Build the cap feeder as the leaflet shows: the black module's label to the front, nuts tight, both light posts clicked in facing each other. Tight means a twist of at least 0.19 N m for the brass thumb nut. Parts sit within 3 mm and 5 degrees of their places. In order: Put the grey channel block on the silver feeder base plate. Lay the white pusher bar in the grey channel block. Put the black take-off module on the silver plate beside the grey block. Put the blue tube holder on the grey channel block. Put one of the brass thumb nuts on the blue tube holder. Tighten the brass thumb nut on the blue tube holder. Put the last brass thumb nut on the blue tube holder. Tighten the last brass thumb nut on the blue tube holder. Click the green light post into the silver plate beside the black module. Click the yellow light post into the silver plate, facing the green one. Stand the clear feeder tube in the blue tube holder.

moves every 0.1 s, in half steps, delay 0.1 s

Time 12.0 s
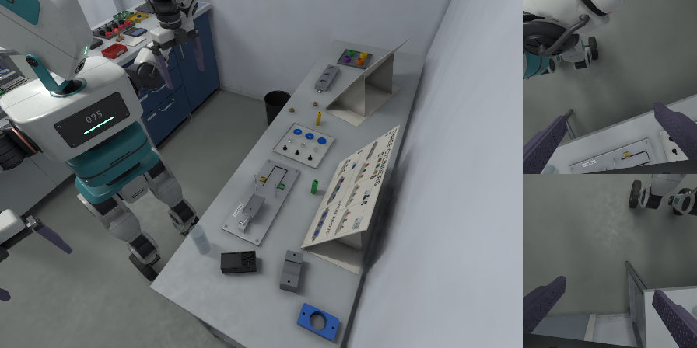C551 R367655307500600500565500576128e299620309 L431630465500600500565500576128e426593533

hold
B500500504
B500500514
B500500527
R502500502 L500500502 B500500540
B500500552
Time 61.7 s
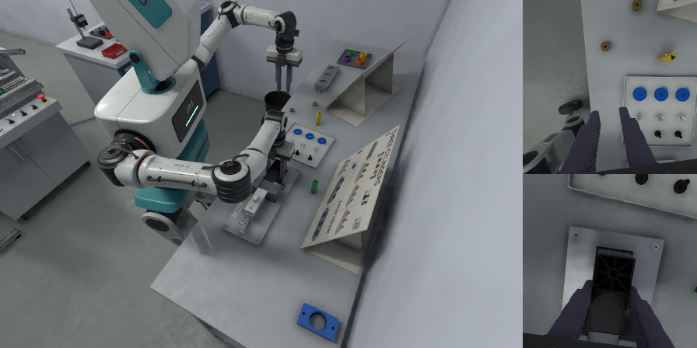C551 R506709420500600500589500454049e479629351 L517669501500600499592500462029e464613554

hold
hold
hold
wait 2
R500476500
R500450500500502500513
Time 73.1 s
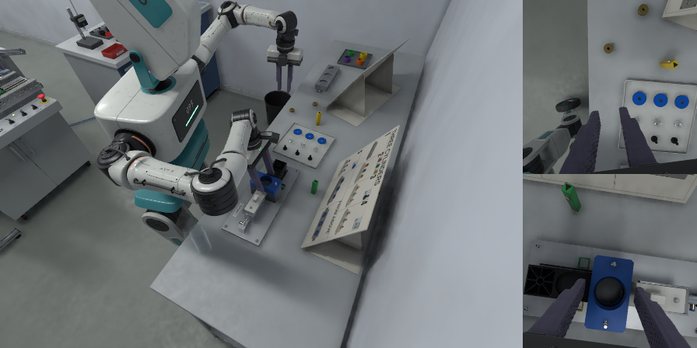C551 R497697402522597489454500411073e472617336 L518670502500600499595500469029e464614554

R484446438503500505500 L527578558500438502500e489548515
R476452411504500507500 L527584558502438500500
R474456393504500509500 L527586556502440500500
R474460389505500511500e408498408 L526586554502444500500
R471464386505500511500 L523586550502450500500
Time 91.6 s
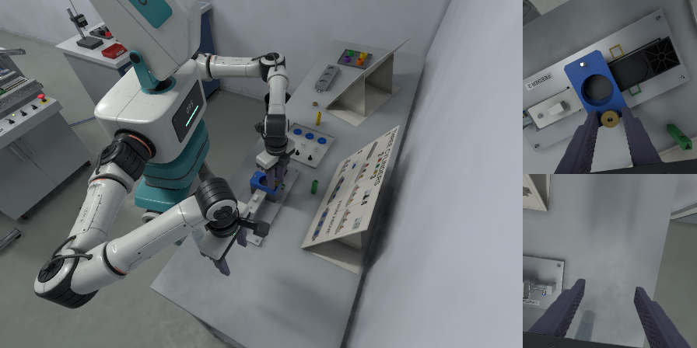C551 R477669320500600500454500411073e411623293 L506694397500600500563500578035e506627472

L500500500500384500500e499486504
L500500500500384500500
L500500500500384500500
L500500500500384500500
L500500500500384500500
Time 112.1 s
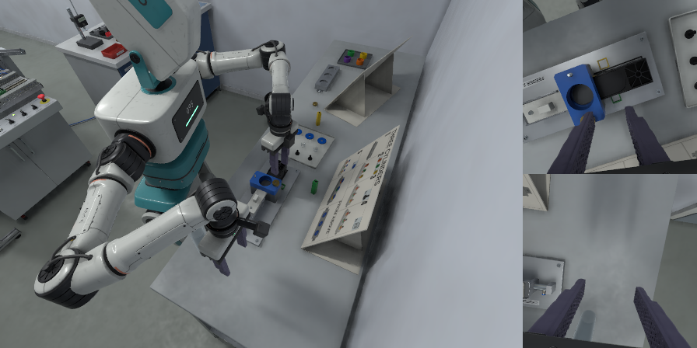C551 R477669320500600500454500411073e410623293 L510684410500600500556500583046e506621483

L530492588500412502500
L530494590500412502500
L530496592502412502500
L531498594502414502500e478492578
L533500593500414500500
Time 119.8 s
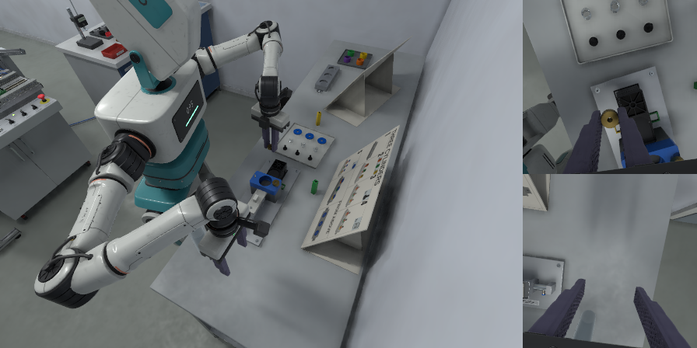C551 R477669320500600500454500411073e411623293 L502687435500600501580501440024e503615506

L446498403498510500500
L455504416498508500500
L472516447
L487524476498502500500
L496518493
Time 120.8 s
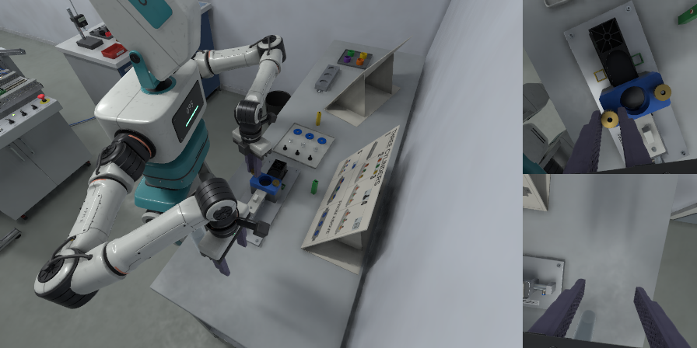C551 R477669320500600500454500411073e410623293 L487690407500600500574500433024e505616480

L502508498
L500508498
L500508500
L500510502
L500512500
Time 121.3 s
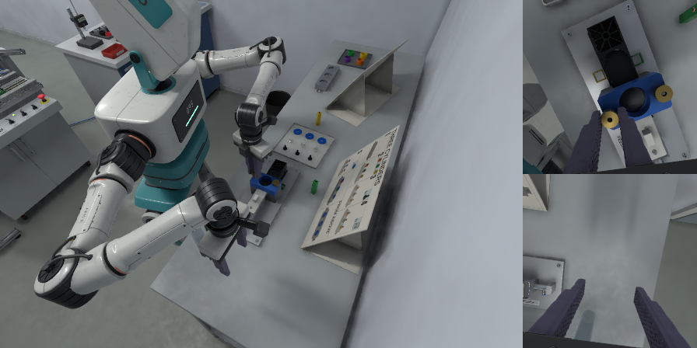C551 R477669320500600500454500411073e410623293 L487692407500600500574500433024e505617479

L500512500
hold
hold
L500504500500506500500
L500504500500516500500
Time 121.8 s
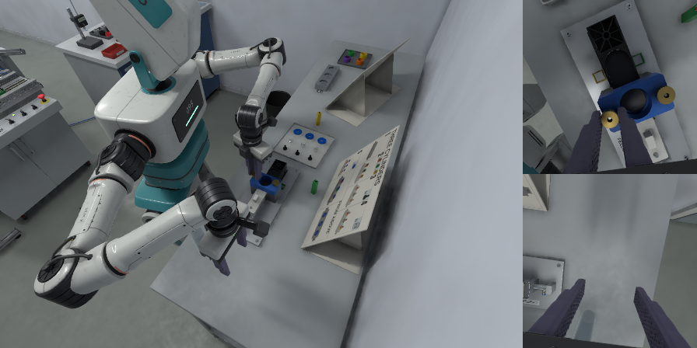C551 R477669320500600500454500411073e410623293 L487694407500600500574500432024e506618479

L500504500500532500500
L500504500500548500500
L500504500500576500500
L500504500500602500500
L500504500500614500500
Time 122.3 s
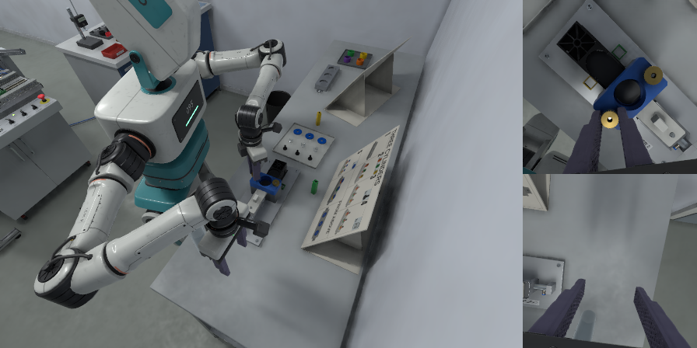C551 R477669320500600500454500411073e410623293 L487694407500600500533500405024e506619479

L500504500498616500500
L500504500498616500500
L500504500500616500500
L500504500500616500500
L500504500500616500500
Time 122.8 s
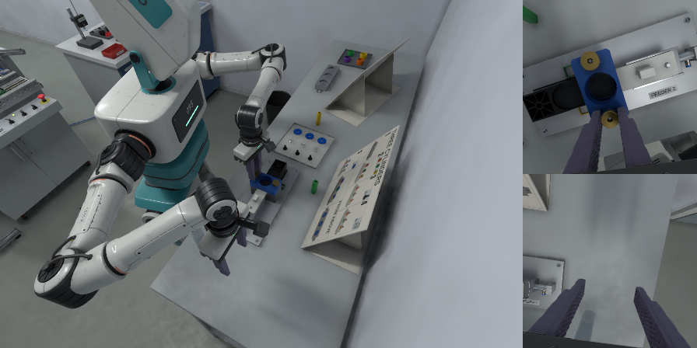C551 R477669320500600500454500411073e410623293 L487694407500600500432500427024e506623479

L500504500500616500500
L500504500500616500500e500502500
L500504500500616500500
L500504500500616500500
L500504500500616500500
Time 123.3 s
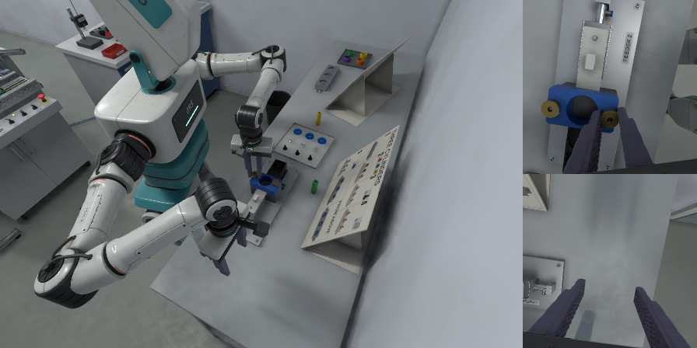C551 R477669320500600500454500411073e410623293 L488694407500600500404500527024e507624479

L500504500500616500500
L500504500500616500500
L500504500500616500500
L500504500500616500500
L500504500500616500500
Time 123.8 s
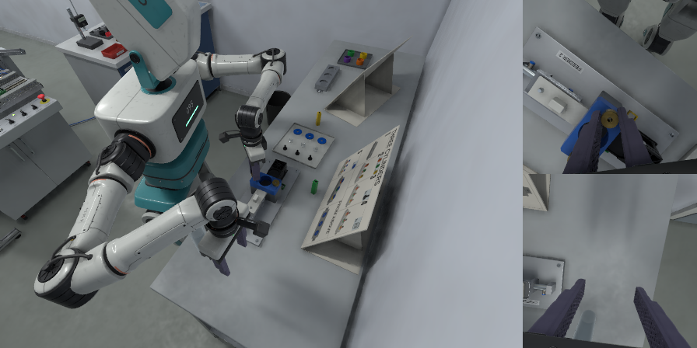C551 R477669320500600500454500411073e411623293 L488694407500600500479500598024e507627479

L500504500500616500500
L500504500500616500500
L500504500500616500500
L500504500500616500500
L500504500500616500500
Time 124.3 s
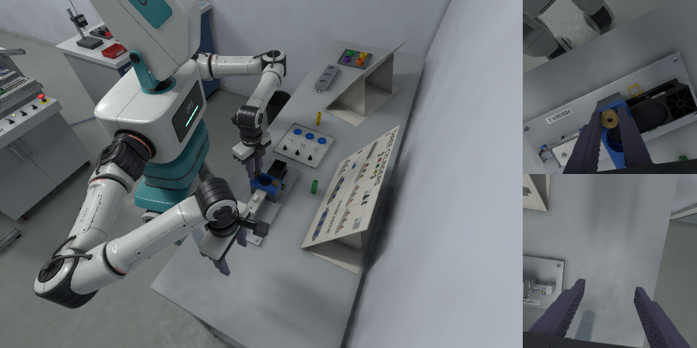C551 R477669320500600500454500411073e411623293 L488694407500600500577500564024e507629479

L500504500500610500500
L500504500500584500500
L500504500500554500500
L500504500500526500500
hold
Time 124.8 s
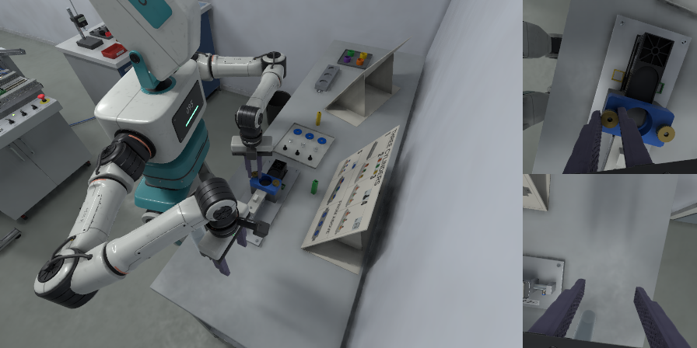C551 R477669320500600500454500411073e411623293 L488694407500600500600500493024e507630479

L500504500500502500500
hold
L500504500500500500515
L500504500500494500512
L500504500500484500500
L500504500500470500500
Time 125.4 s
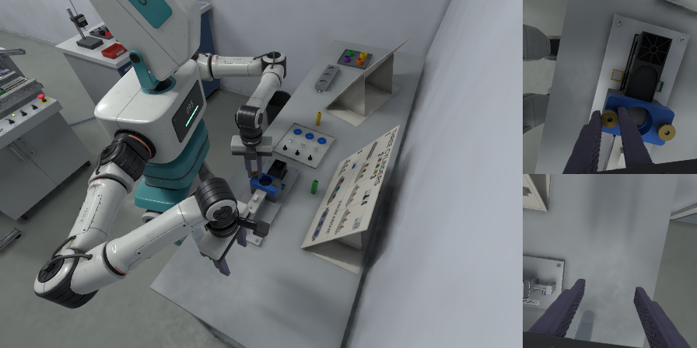C551 R477669320500600500454500411073e411623293 L488694407500600500600500493024e507630479

L500502500500452500500
L500500500500422500500e500492500
L500498500500398500500
L500498500500388500500
L500500500500384500500
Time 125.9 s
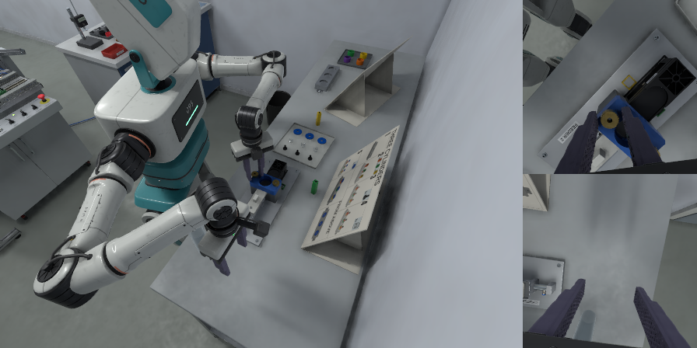C551 R477669320500600500454500411073e410623293 L488694407500600500586500551036e507629479

L500500500500384500500
L500498500500384500500
L500498500500384500500e498486500
L500500500500386500500
L500500500498386500500
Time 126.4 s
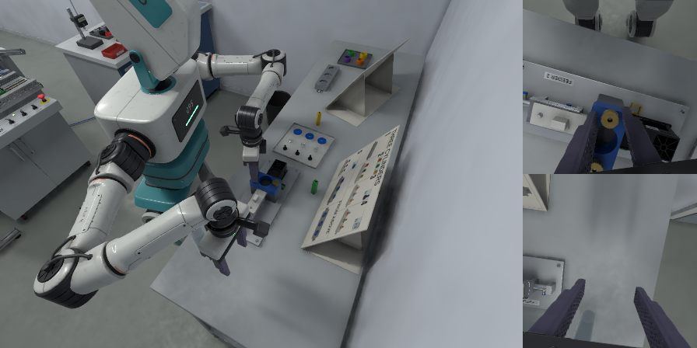C551 R477669320500600500454500411073e411624293 L488694407500600500494500600036e507627479

L500498500498384500500
L500500500500384500500
L500502498500384500500
L500500500500386500500
L500500500500386500500
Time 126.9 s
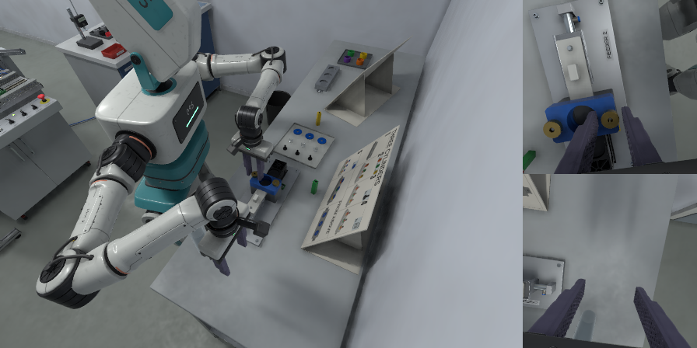C551 R477669320500600500454500411073e411624293 L488694407500600500408500540036e506625479

L500500500500384500500
L500500500500384500500
L500500500500384500500
L500500500500384500500
L500500500500386500500
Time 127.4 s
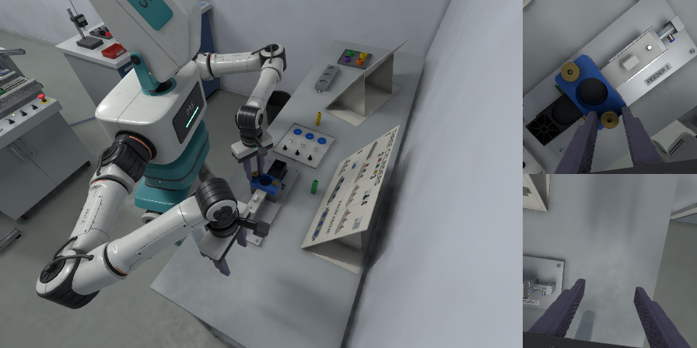C551 R477669320500600500454500411073e411624293 L487694407500600500423500437036e506623479

L500500500500386500500
L500500500500384500500
L500500500500384500500
L500500500500386500500
L500500500500390500464
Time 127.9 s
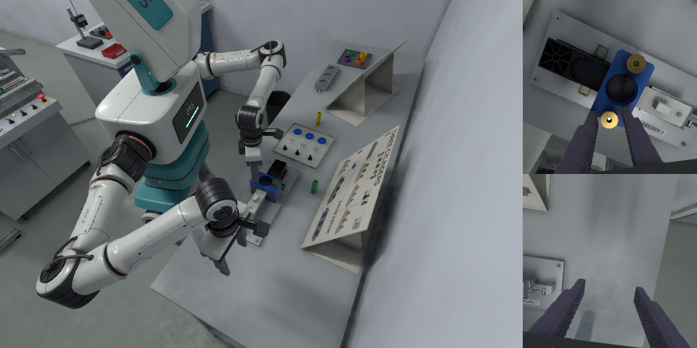C551 R477669320500600500454500411073e411624293 L488694407500600500521500402036e506620479

L500500500500416500500
L500500500502450500500
L500500500500482500500
L500500500500508500500
L500500500500530500500
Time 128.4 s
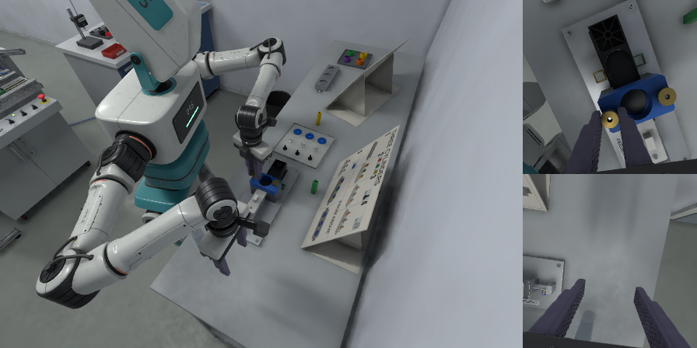C551 R477669320500600500454500411073e411624293 L487694407500600500575500434024e505618479

L500500500500550500500
L500500500500578500500
L500500500500604500500
L500500500500614500500
L500500500500616500500e502504500
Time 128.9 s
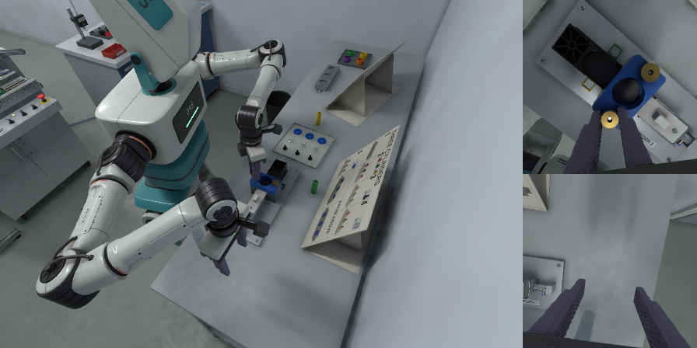C551 R477669320500600500454500411073e411624293 L487694407500600500525500403024e506620479

L500500500500616500500
L500500500500616500500
L500500500500616500500
L500500500500616500500
L500500498500616500500
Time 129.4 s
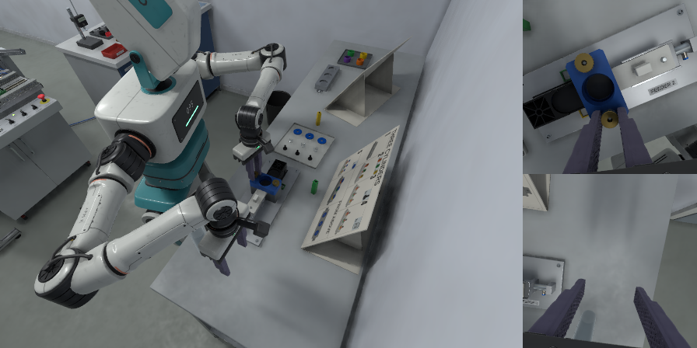C551 R477669320500600500454500411073e411623293 L487694407500600500433500426024e506623479

L500500498500616500500
L500500498500616500500
L500500498500616500500
L500500498500616500500
L500500498500616500500
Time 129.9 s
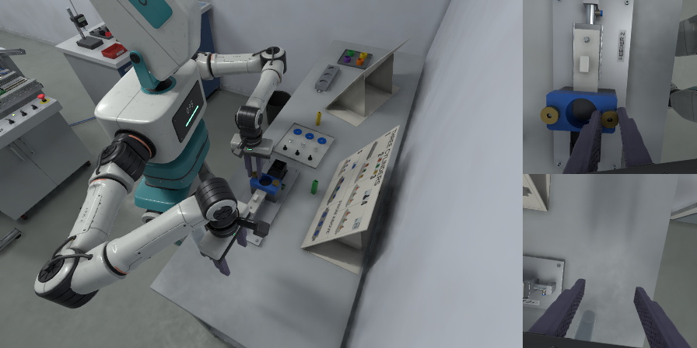C551 R477669320500600500454500411073e411623293 L488694407500600500404500527024e507626479

L500500498500616500500
L500500498500616500500
L500500498500616500500
L500500500500616500500
L500500500500616500500
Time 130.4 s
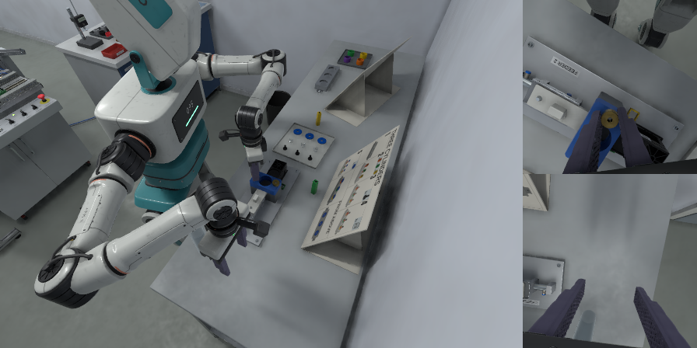C551 R477669320500600500454500411073e411623293 L488694407500600500480500598024e507628479

L500500500500616500500e500500500
L500500500500616500500
L500500500500616500500
L500500500500616500500
L500500500500610500500
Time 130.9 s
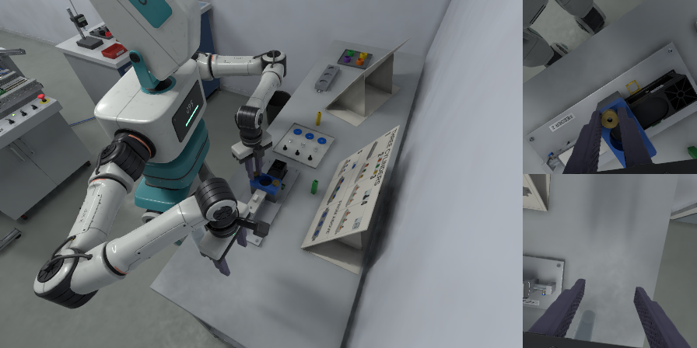C551 R477669320500600500454500411073e410623293 L488694407500600500585500553024e507629479

L500500500500582500500
L500500500500552500500
L500500500500526500500
hold
hold
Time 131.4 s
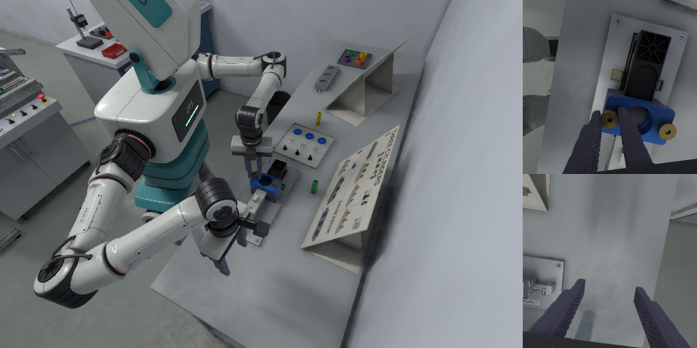C551 R477669320500600500454500411073e410623293 L487694407500600500599500490024e507630479

L500500500500492500515
L500500500500484500512
L500500500500470500500
L500500500500450500500
L500500500500422500500
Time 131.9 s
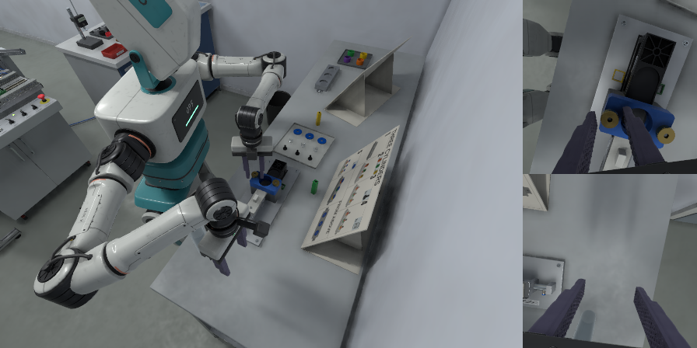C551 R477669320500600500454500411073e410623293 L488694407500600500600500497039e507630479

L500500500500398500500
L500500500500386500500
L500500500500384502500e500492500
L500500500500384502500
L500502500500384500500
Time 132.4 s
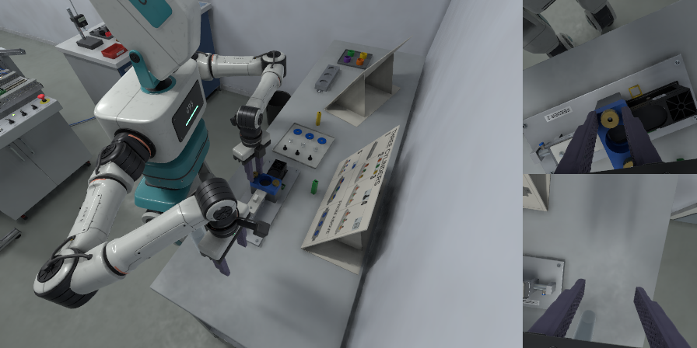C551 R477669320500600500454500411073e410623293 L488694407500600500567500574036e507629479

L498502500500384500500
L500498500500384500500
L500498500500384500500e498486500
L500500500500384500500
L500500500500384500500
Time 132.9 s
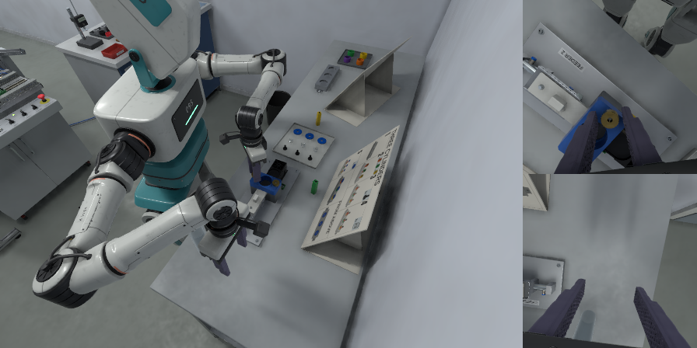C551 R477669320500600500454500411073e410623293 L487694407500600500454500589036e507627479

L500498500500384500500
L500500500500384500500
L500500500500384500500
L500500500500384500500
L500500500500384500500
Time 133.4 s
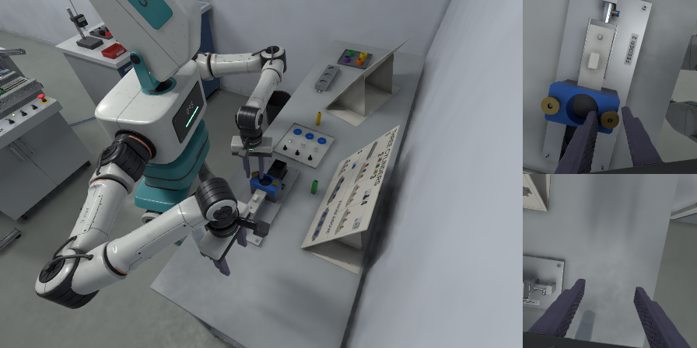C551 R477669320500600500454500411073e411624293 L487694407500600500400500498036e506624479

L500500500500384500500
L500500500500384498500
L500500500500384500500
L500500500500384500500
L500500500500384500500
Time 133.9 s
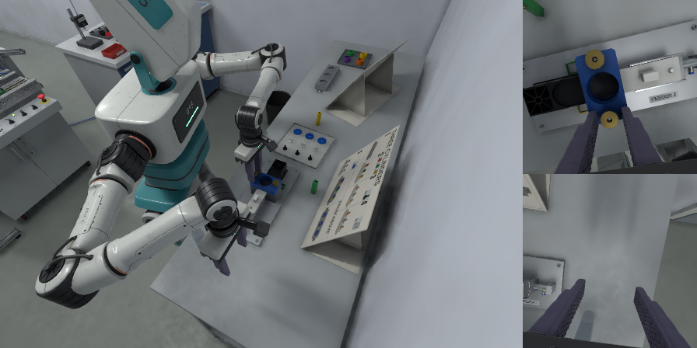C551 R477669320500600500454500411073e411624293 L487694407500600500447500415036e506622479

L500500500500384500500
L500500500500384500500
L500500500500390500464
L500500500500416500500
L500500500500450500500
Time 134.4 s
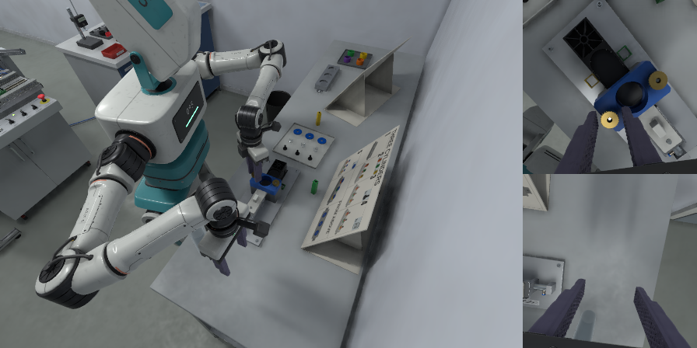C551 R477669320500600500454500411073e411624293 L488694407500600500560500420036e506619479

hold
L500500500500508500500
L500500500500530500500
L500500500500550500500
L500500500500578500500
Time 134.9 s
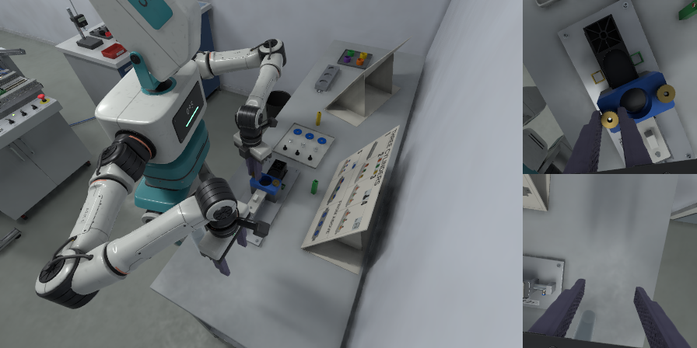C551 R477669320500600500454500411073e411624293 L488694407500600500569500427024e506619479

L500500500500602500500
L500500500500614500500e502506498
L500500500500616500500
L500500500500616500500
L500500500500616500500
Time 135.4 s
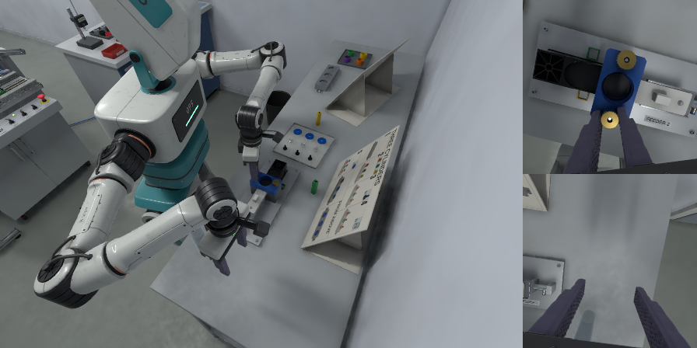C551 R477669320500600500454500411073e410623293 L488694407500600500482500402024e506621480

L500500500500616500500
L500500500500616500500
L500500500500616500500
L500500500500616500500
L500500500500616500500
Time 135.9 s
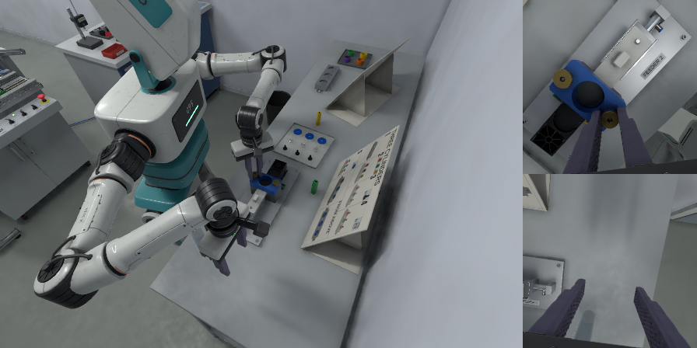C551 R477669320500600500454500411073e410623293 L488694407500600500404500471024e507625479

L500500500500616500500
L500500500500616500500
L500500500500616500500
L500502500500616500500
L500502500500616500500
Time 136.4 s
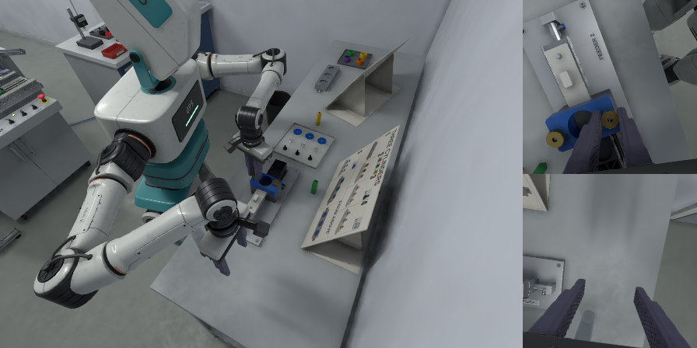C551 R477669320500600500454500411073e410623293 L488694407500600500431500572024e507627479

L500502500500616500500
L500502500500616500500
L500502500500616500500
L500502500500616500500
L500502500500616500500
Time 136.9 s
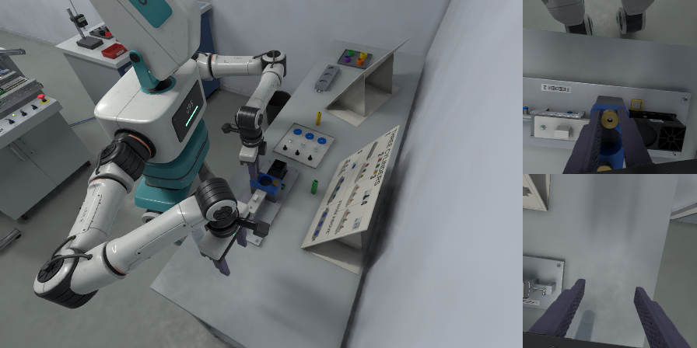C551 R477669320500600500454500411073e410623293 L488694407500600500523500597024e507629479

L500502500500616500500
L500502500500616500500
L500502500500610500500
L500502500500584500500
L500502500500552500500
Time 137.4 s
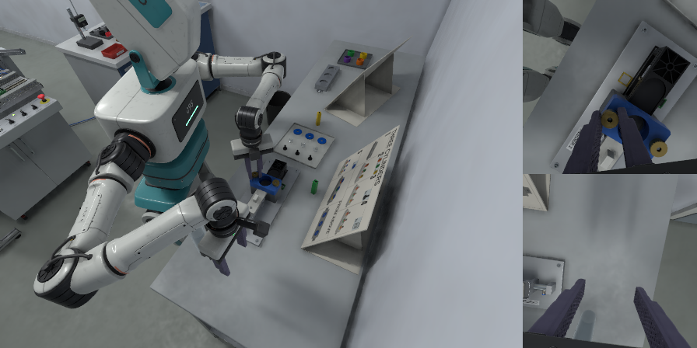C551 R477669320500600500454500411073e410623293 L488694407500600500599500514024e507630479

L500502500500524500500
hold
hold
L500502500500494500514
L500502500500484500512e500494500
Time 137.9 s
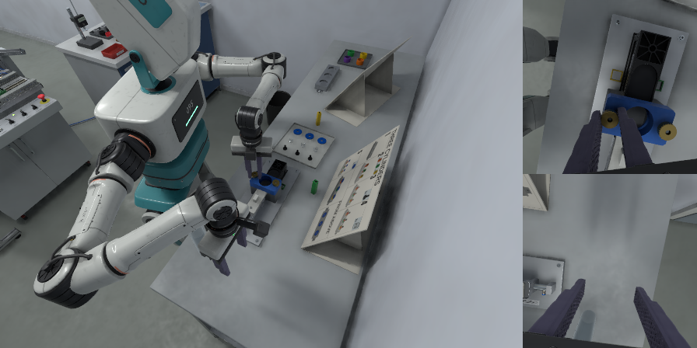C551 R477669320500600500454500411073e410623293 L488695407500600500599500490024e507630479

L500502500500468500500
L500502500500450500500
L500500500500422500500
L500498500500396500500
L500498500500386500500
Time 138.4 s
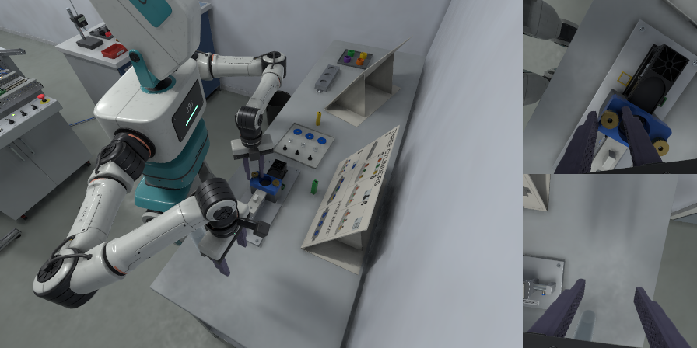C551 R477669320500600500454500411073e410623292 L488695407500600500595500530036e507629479

L500500500500384502500
L500500500500384502500e500492500
Re500504500 L500500500500384500500
L500500498500384498500e498488500
Re500504500 L500500500500386500500
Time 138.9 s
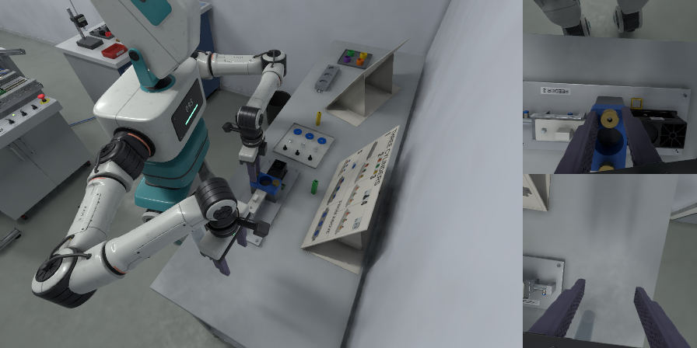C551 R477669320500600500454500411073e410623292 L488694407500600500528500596036e507628479

L500498500500386500500e500492502
L500500500498384500500
L500502500500384500500
L500500500500384500500
L500500500500384500500
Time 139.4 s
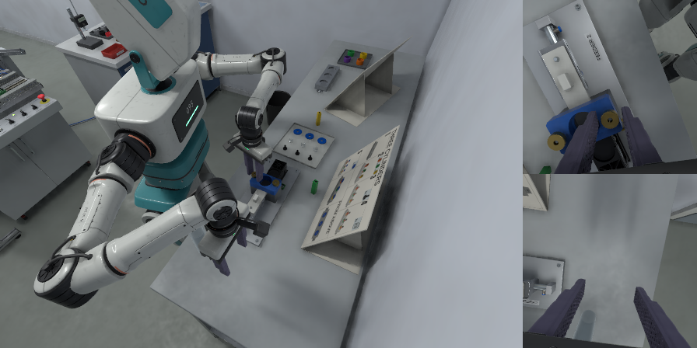C551 R477669320500600500454500411073e410623293 L488695407500600500420500560036e507626479

L500500500500384500500
L500500500500384500500
L500500500500386500500
L500500500500386500500
L500500500500384500500
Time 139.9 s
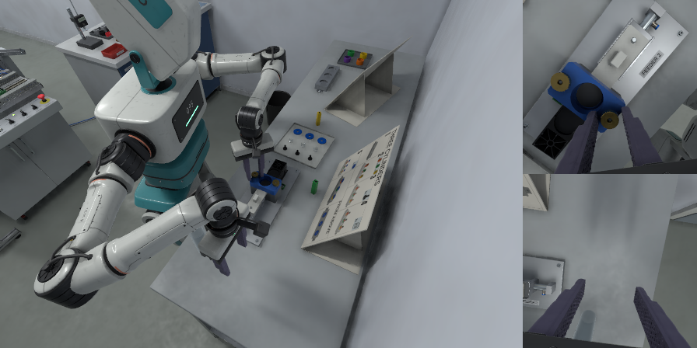C551 R477669320500600500454500411073e410623293 L488695407500600500410500456036e507625479

L500500500500384500500e498484498
L500500500500384500500
L500500500500384500500
L500500500500384500500
L500500500502384500500
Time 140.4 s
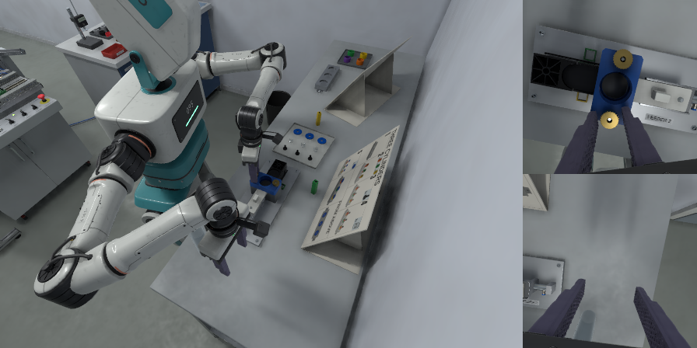C551 R477669320500600500454500411073e410623293 L488695407500600500499500400036e506622480

L498500500502390500464
L500500500500418500500
L500500500500450500500
L500500500500482500500
L500500500500508500500
